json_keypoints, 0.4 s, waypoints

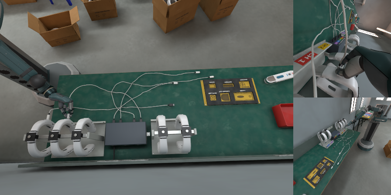R 500 -680 168, -9 -87 -48, 99 -11 1, 1, tips 16 35 124, 17 58 126, 7 45 62. Base. Camera 919 -963 989, 4 33 -94, 98 -21 -3
{"arm": {"points": [510.2, -575.3, 225.9, 488.9, -678.6, 167.7, 510.2, -680.9, 167.9], "thumb": [16.4, 34.8, 124.2], "index": [16.7, 57.5, 125.8], "middle": [6.8, 44.8, 62.4]}, "base": [0.0, 0.0, 0.000]}

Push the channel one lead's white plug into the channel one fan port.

{"arm": {"points": [509.7, -575.4, 228.8, 489.6, -678.8, 170.5, 509.5, -680.9, 170.7], "thumb": [17.4, 46.5, 120.9], "index": [18.3, 45.1, 121.6], "middle": [6.8, 44.9, 62.8]}}
